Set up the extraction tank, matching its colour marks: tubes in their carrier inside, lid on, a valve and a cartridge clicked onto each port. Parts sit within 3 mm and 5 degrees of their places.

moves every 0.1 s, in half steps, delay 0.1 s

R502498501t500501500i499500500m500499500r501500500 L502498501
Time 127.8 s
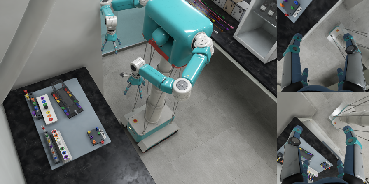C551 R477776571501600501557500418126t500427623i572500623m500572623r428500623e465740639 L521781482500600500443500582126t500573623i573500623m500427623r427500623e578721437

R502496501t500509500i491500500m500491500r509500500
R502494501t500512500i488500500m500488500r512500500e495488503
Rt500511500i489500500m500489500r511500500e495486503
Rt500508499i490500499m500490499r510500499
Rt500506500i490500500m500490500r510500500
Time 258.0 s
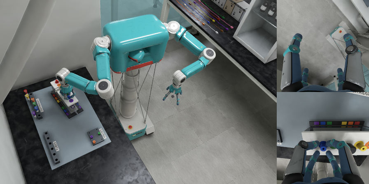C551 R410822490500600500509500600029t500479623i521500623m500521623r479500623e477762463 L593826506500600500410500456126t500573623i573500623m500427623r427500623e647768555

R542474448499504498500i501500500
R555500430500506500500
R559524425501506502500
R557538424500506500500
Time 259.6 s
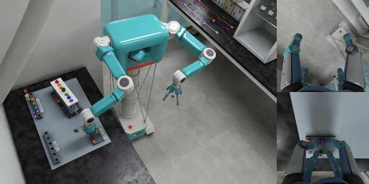C551 R454848433500600500524500597030t500479623i522500623m500522623r478500623e506766476 L594826506500600500410500456126t500573623i573500623m500427623r427500623e647768555

hold
R501498502
hold
hold
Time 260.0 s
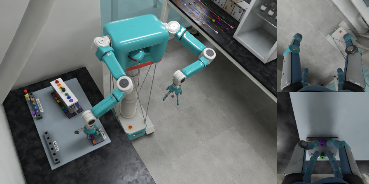C551 R455849432500600500524500597030t500479623i522500623m500522623r478500623e506767476 L594826506500600500410500456126t500573623i573500623m500427623r427500623e647768555

R498496501
hold
R498494501
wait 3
R500512500
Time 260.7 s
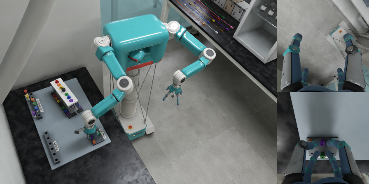C551 R455849432500600500524500597030t500479623i522500623m500522623r478500623e506767476 L594826506500600500410500456126t500573623i573500623m500427623r427500623e647768555

R500526500t500504500i496500500m500496500r503500500
R500532500t500505500i495500500r504500500
R498528501i495500500m500495500r504500500e492536506
R498516501t500505500i495500500m500495500r504500500e496532508
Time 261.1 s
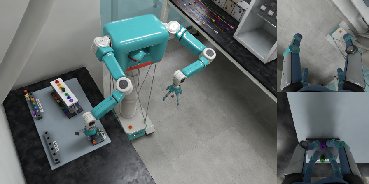C551 R455853432500600500524500597025t500481623i520500623m500520623r480500623e505770476 L594826506500600500410500456126t500573623i573500623m500427623r427500623e647768555

Rt500505500i495500500m500495500r504500500e501512504
Rt500505500i495500500m500495500r504500500
Rt500505500i495500500m500495500r505500500
Rt500501500i494500500m500499500r505500500
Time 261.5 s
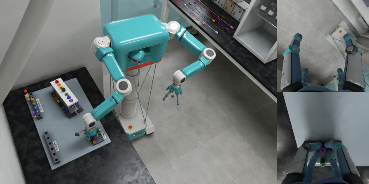C551 R455856432500600500525500597015t500487623i514500623m500515623r484500623e504773477 L594826506500600500410500456126t500573623i573500623m500427623r427500623e647768555

Ri494500500r500500499
Rt500505498i494500497m500493497r506500497
Rt500510495i488500492m500485492r513500493
R501500502t500513493i484500489m500480489r519500490
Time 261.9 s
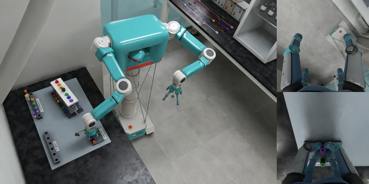C551 R454856432500600500525500597013t500488623i511500624m500514624r485500623e504773477 L594826506500600500410500456126t500573623i573500623m500427623r427500623e647768555

Rt500509495i488500492m500484492r516500492
Ri489500494
hold
Rm499484491
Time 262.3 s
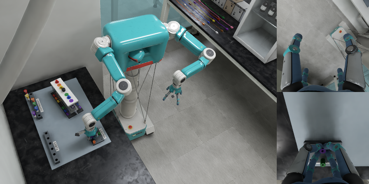C551 R455856432500600500525500597010t500490622i510500622m500514623r485500623e504773477 L594826506500600500410500456126t500573623i573500623m500427623r427500623e647768555

Rt500509495i487500493m499482490r517500491
R499488506t500511494i485500491m499479488r520500489
R496466508t500512493i484501490m499479487r521501488
R484446523500498500500t500509495i487501492m499481489r518501490
R463438549500496500500t500507496i490501494m499484491r516501491
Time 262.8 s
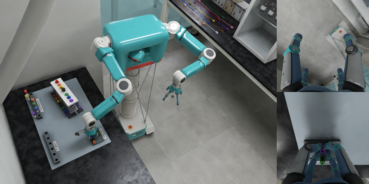C551 R454852433500600500524500597009t500491622i509500622m500514623r486500623e506770478 L594826506500600500410500456126t500573623i573500623m500427623r427500623e647768555

R447440569500494500500i490501495m498484492r516501492
R441444575500494500500i490501494m498484491r516501491
R441446577500494500500i490501494m498484491r516501491
R443448576502494499500i490501494m498484491r516501491
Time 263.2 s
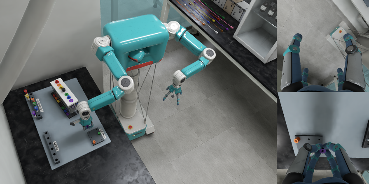C551 R445841445500600500521500598010t500490622i510500622m500514623r486500623e507767477 L594826506500600500410500456126t500573623i573500623m500427623r427500623e647768555

R443450576502494499500i490501494m498484491r516501491
R441448577500492500500t499508496i489501494m498483491r517501491
R441448577500492500500i489501494m498483490r517501491e464484474
R441450577500494500500t499508496i489501494m498483490r517501491
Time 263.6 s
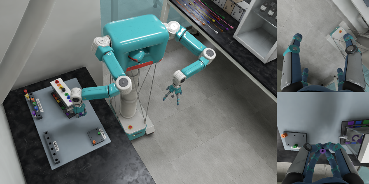C551 R432830462500600500516500599010t500490622i510500622m500514623r486500623e503764474 L594826506500600500410500456126t500573623i573500623m500427623r427500623e647768555

R441450577500494500500t499508496i489501495m498483491r517501491
R442452579502494499500t499508496i489502495m497483491r517501491
R450466566502494499500i489502494m497483490r517502490
R464490548t499508496i489502494m497483490r517502491
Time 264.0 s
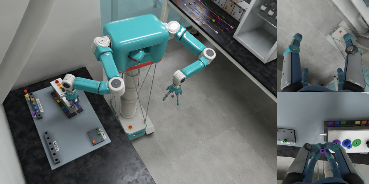C551 R419819480500600500511500599010t500490623i510500623m500514623r486500623e488762466 L594826506500600500410500456126t500573623i573500623m500427623r427500623e647768555

R479504526500498500500t499508496i489502494m497482490r517502491
R491504511i489502494m497483490r517502490
Ri490502494m497482490r517502490
Ri490502494m497482490r518502490
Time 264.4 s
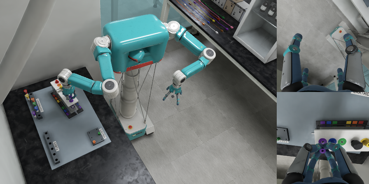C551 R415819485500600500509500600010t500490623i510500623m500513623r486500623e484763465 L594826506500600500410500456126t500573623i573500623m500427623r427500623e647768555

Ri490502494m497482490r518502490
R498502501i490502494m497482490r518502490
R498510501t499508496i490502495m497482490r518502490
R498514501t499508496i490502495m497482490r518502490
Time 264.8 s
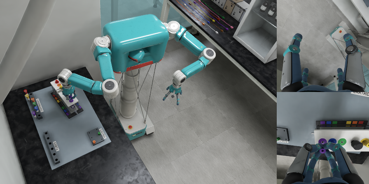C551 R415819485500600500509500600010t500490623i510500622m500513623r486500623e484764465 L594826506500600500410500456126t500573623i573500623m500427623r427500623e647768555

R500516500t499508496i490502495m497482490r518502490
R500514500t499508496i490502495m497482490r518502490
R498510501t499508496i490502495m497482490r518502490
R498506501t499508496i490502495m497482490r518502490
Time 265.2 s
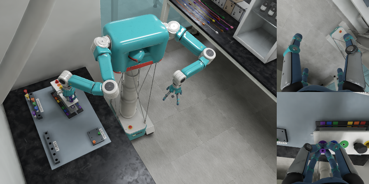C551 R415823485500600500509500600010t500490623i510500623m500513623r486500623e485766465 L594826506500600500410500456126t500573623i573500623m500427623r427500623e647768555

Rt499508496i490502495m497482490r518502490
Rt499508496i490502495m497482490r518502490
Rt499508496i490502495m497482490r518502490
Rt499508496i490502495m497482490r518502490
R500500500t499513493i483502490m496476485r524502485
R500502500t499515491i480502487m496473482r526502482
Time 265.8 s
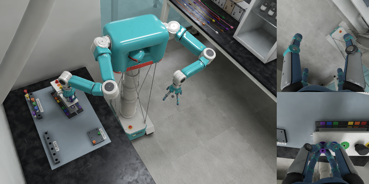C551 R415824485500600500509500600010t500490623i510500623m500513623r486500623e485767466 L594826506500600500410500456126t500573623i573500623m500427623r427500623e647768555

R498504501t499515491i480502487m496473482r527502482
R499506503t499514491i481503487m496473481r527502482
R499508503t499514491i481503488m496472481r527502482
R499512503t499516489i479503485m496470478r530502478
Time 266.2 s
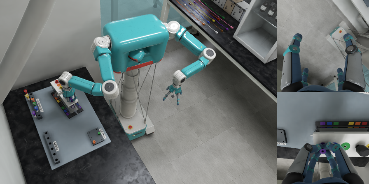C551 R415825484500600500509500600009t500491622i509500622m500513623r486500623e485767466 L594826506500600500410500456126t500573623i573500623m500427623r427500623e647768555

R499516503t499518487i475502482m497467474r533502474
R499520503t499518487i475503481m496468475r533502474
R499524503t500519486i473500478m500468476r531500478
R501526502m500469477
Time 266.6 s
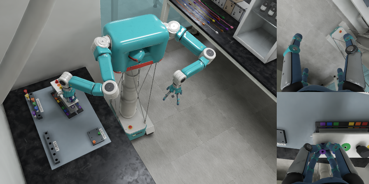C551 R414826484500600500509500600008t500491622i508500621m500513622r486500622e484768466 L594826506500600500410500456126t500573623i573500623m500427623r427500623e647768555

R501532502m500469478
R501536502
R498500501
hold
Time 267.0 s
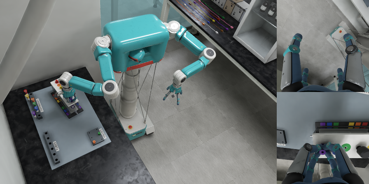C551 R414826484499600499510501600007t500492621i508500620m500513621r486500622e484768466 L594826506500600499410500456126t500573623i573500623m500427623r427500623e647768555

hold
hold
hold
hold
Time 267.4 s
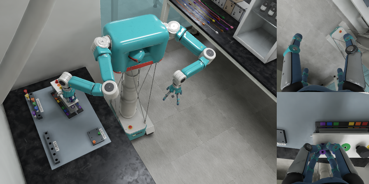C551 R414825484500600500509500600008t500492621i507500621m500513622r486500622e484768466 L594826506500600500410500456126t500573623i573500623m500427623r427500623e647768555

R501500502t500511494i484500490m500480489r519500490
R500498500t500501499i498500499m500498499r502500499
Rt500499500i501500500m500501500r499500500
Rt500498500i502500500m500502500r498500500
Rt500497499i503500499m500503499r497500499
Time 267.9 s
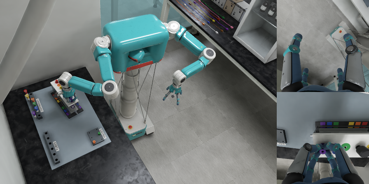C551 R414825484500600500509500600012t500490622i510500622m500515623r484500623e484768466 L594826506500600500410500456126t500573623i573500623m500427623r427500623e647768555

Rt500494500i506500500m500504500r495500500
Rt500493501i508500501m500505500r494500500
Rt500494502r497500501
Rt500496501i505500501m500501500r500500501
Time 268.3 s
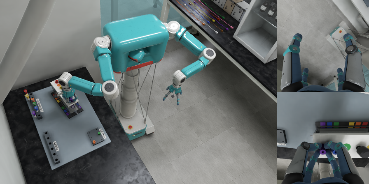C551 R414826484500600500509500600020t500485622i514500621m500519623r480500622e485768466 L594826506500600500410500456126t500573623i573500623m500427623r427500623e647768555

Ri503500501
Rt500498500e497480495
Re493460490
R498496501t500497501i503500501m500502501r499500500e492454488
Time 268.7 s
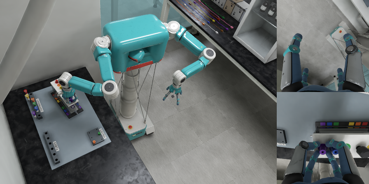C551 R414825484500600500509500600026t500481623i519500623m500520623r480500623e484763465 L594826506500600500410500456126t500573623i573500623m500427623r427500623e647768555

R501478502e501472494
R504456499t500498500i502500500
R527456480500502500500
R555474456500506500500
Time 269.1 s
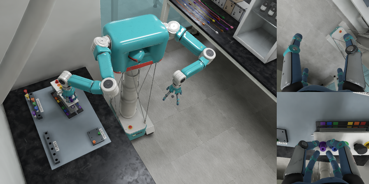C551 R415821484500600500509500600029t500479623i521500623m500522623r479500623e484759464 L593826506500600500410500456126t500573623i573500623m500427623r427500623e647768555

R572502443500506500500
R577528435500506500500
R576544433500506500500
R576546433500506500500
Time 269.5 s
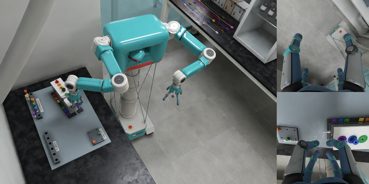C551 R431823470500600500514500599030t500478623i521500623m500522623r479500623e504756473 L594826506500600500410500456126t500573623i573500623m500427623r427500623e647768555

R577544435500506500500
R575544436500508500500e541506533
R574546434500508500500e528482520
R574546434500506500500e511464505
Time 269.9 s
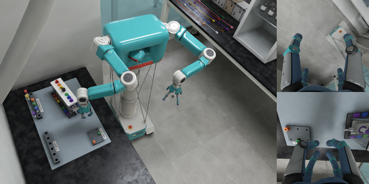C551 R445832458500600501518499598030t500478623i521500623m500522623r479500623e512758479 L594826506500600500410500456126t500573623i573500623m500427623r427500623e647768555

R574546434497506499500e502472499
R572548438497506499500e499492498
R556546454498506501500e502514503
R533542471500504500500e501532504
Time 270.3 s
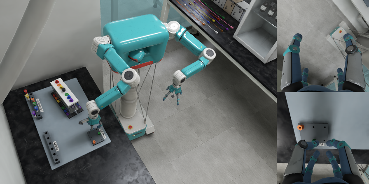C551 R463844442500600500523500597030t500478623i521500623m500522623r479500623e514754480 L594826506500600500410500456126t500573623i573500623m500427623r427500623e647768555

R514526488
R503508498
hold
hold
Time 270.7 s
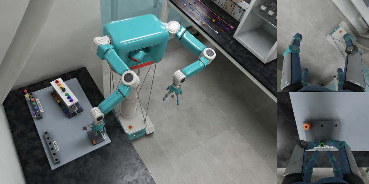C551 R466849439500600500525500597030t500478623i521500623m500522623r479500623e513758480 L594826506500600500410500456126t500573623i573500623m500427623r427500623e647768555

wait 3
R498496501
hold
hold
R498496501
hold
R500502500
R503516501
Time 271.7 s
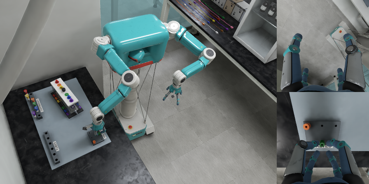C551 R466849439500600500524500597030t500478623i521500623m500522623r479500623e513758480 L594826506500600500410500456126t500573623i573500623m500427623r427500623e647768555

R503526501t500504500i495500500m500494500r506500500e498530504
R501530502e500536507
R503526501t500504500i495500500e500532507
R501512502t500504500i495500500m500494499r506500499e501518504
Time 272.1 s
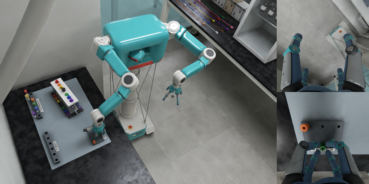C551 R466855439500600500524500597023t500481623i518500623m500518624r483500624e513762481 L594826506500600500410500456126t500573623i573500623m500427623r427500623e647768555

Rt500504500i495500500m500494499r506500499
Rt500504500i495500500m500494500r506500500
Rt500504500i495500500m500499500r501500500
Rt500504500i499500499r500500499
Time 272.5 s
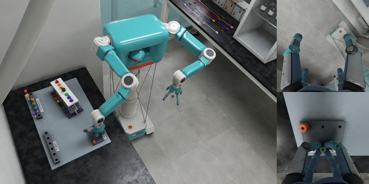C551 R467856439500600500524500597014t500486623i514500624m500514624r486500624e513765481 L594826506500600500410500456126t500573623i573500623m500427623r427500623e647768555

Rt500502499i495500497m500495497r506500497
R497490502t500506496i488500493m500486493r514500493
R493468507t500508495i484500492m500482491r518500491e500468493
R481448518500498500500m500484492r516500492e501448490
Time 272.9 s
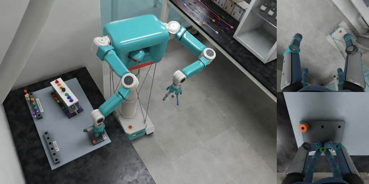C551 R466854439500600500524500597012t500487623i513500623m500513623r487500623e513764481 L594826506500600500410500456126t500573623i573500623m500427623r427500623e647768555

R457438540500496500500t500509495
R439438560500496500500i485500492e501476497
R430440568500496500500r516500491e499494498
R426444570500496500500m500485492e497518499
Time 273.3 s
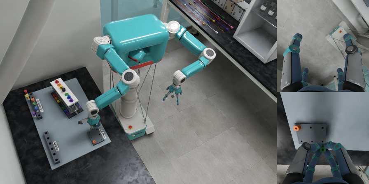C551 R457842449500600500522500598011t500487622i512500623m500512623r488500623e513755480 L594826506500600500410500456126t500573623i573500623m500427623r427500623e647768555

R425446568500494500500e486518490
R427448567500494500500
R425446568500496500500
R426446570500496500500
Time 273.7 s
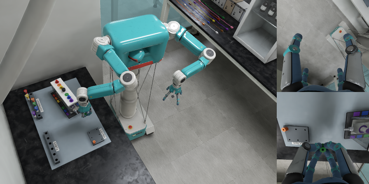C551 R439829465500600499518501598011t500487622i512500623m500512623r488500623e508756476 L594826506500600500410500456126t500573623i573500623m500427623r427500623e647768555

R426446570502494499500
R425446568
R425446568500496500500
R425448568500494500500e416484460
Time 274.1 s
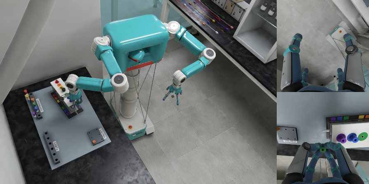C551 R425819478500600500515500599011t500487622i512500623m500512623r488500623e498755469 L594826506500600500410500456126t500573623i573500623m500427623r427500623e647768555

R427448567501494502500e406482466
R429460566501494502500e399488473
R434494563500494500500
R447526550
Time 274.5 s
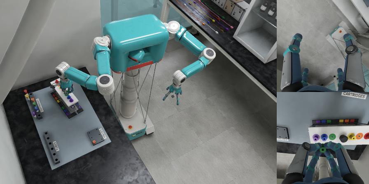C551 R410810492500600500511500599011t500487622i512500623m500512623r488500623e478751462 L594826506500600500410500456126t500573623i573500623m500427623r427500623e647768555

R470544527500498500500
R491542508500498500500
R501522502
hold
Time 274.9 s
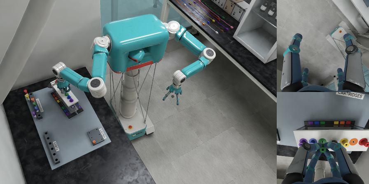C551 R404819497500600500509500600011t500487622i512500623m500512623r488500623e466757461 L594826506500600500410500456126t500573623i573500623m500427623r427500623e647768555

hold
R501506502
R504514502
R503516501
R501514502
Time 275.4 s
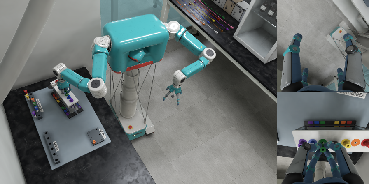C551 R405821497500600500509500600011t500487622i512500623m500512623r488500623e467758461 L594826506500600500410500456126t500573623i573500623m500427623r427500623e647768555

R499512503
R499510503
hold
R500500500
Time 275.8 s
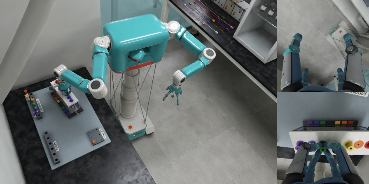C551 R405824497500600500509500600011t500487622i512500623m500512623r488500623e467760461 L594826506500600500410500456126t500573623i573500623m500427623r427500623e647768555

hold
hold
hold
hold
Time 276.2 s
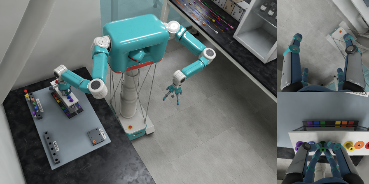C551 R405824497500600500509500600011t500487622i512500623m500512623r488500623e467760461 L594826506500600500410500456126t500573623i573500623m500427623r427500623e647768555

hold
R501498502
hold
hold
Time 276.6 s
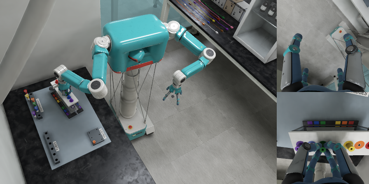C551 R405824497500600500509500600011t500487622i512500623m500512623r488500623e467760461 L594826506500600500410500456126t500573623i573500623m500427623r427500623e647768555

hold
R500500500t500513493i478500487m499478487r522500487
Rt500515491i476500484m499476484r525500484
R501504502i475500484m499475484
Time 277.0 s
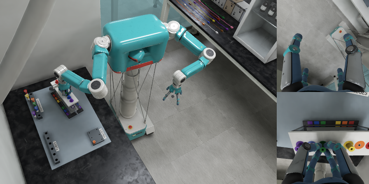C551 R405824497500600500509500600010t500488622i512500623m500511623r488500623e467761461 L594826506500600500410500456126t500573623i573500623m500427623r427500623e647768555

R499508503t500515491m499476484
R498510501m499476484
R498512501t500517489i473500481m499473481r527500481
R498516501t500520487i470500477m499470477r531500477
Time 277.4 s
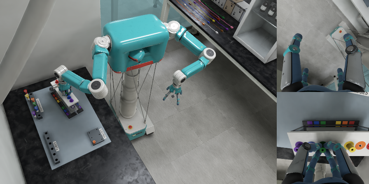C551 R405825497500600500509500600009t500488622i511500623m500511623r488500623e467761461 L594826506500600500410500456126t500573623i573500623m500427623r427500623e647768555

R498522501m499470477
R500524500m500470476r531500476
R500528500m500470477
R500532500
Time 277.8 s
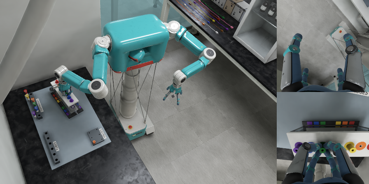C551 R405826497499600499510501600009t500488622i511500622m500510622r489500622e467762461 L594826506500600500410500456126t500573623i573500623m500427623r427500623e647768555

R497500499500500500500
R497500499502500499500
hold
hold
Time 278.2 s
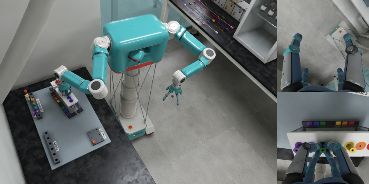C551 R405825497499600500510500600009t500488622i511500622m500511622r489500622e467762461 L594826506500600500410500456126t500573623i573500623m500427623r427500623e647768555

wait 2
R501500502t500515491i476500485m500476484r525500484
R500498500t500505498i491500496m500491496r509500496
Rt500499500i501500500m500501500r499500500
Rt500498500i502500500m500502500r498500500
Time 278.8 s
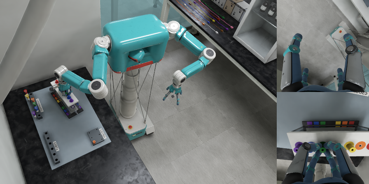C551 R405825497499600500510500600011t500487622i512500623m500512623r488500623e468761461 L594826506500600500410500456126t500573623i573500623m500427623r427500623e647768555

Rt500497499i503500499m500503499r497500499
Rt500496499i503500499m500503499r496500499
Ri503500500
Rt500499500m500502500
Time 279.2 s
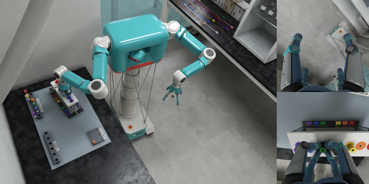C551 R405825497500600500510500600018t500483621i516500622m500515622r484500622e468761461 L594826506500600500410500456126t500573623i573500623m500427623r427500623e647768555

Rt500499501i503500501m500504501r497500501
R499494503t500497502i505500501m500506501r495500501
R499476503t500496502
R502452499
R511432488t500498500i502500500
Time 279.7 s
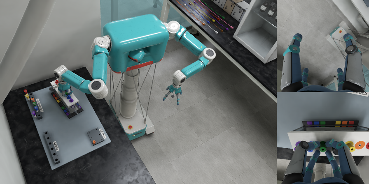C551 R405822497499600500510500600027t500480623i520500623m500520623r480500623e468759461 L593826506500600500410500456126t500573623i573500623m500427623r427500623e647768555

R523426470500504500500
R541458446
R555498430502504499500
R559524423502504499500
